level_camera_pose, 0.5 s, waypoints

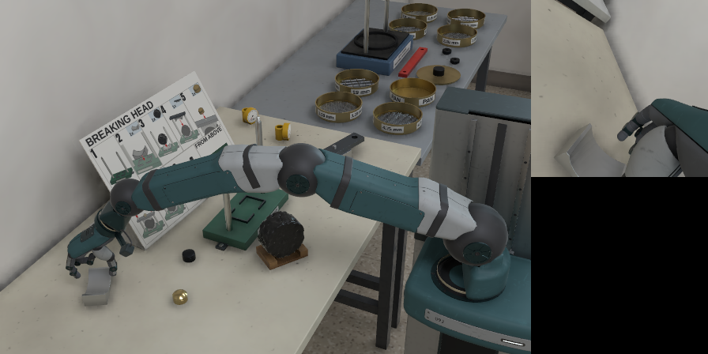R -423 958 1085, -1 99 17, -100 0 -5, 41, tips 15 9 124, 15 86 125, 7 43 74. Base. Camera 1013, -3 56 83, 100 5 0
R394739521499599517400500495041t500500500i500500500m500500500 B500500500

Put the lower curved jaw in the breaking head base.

R394750521499599517400500495030t500507500i500491500
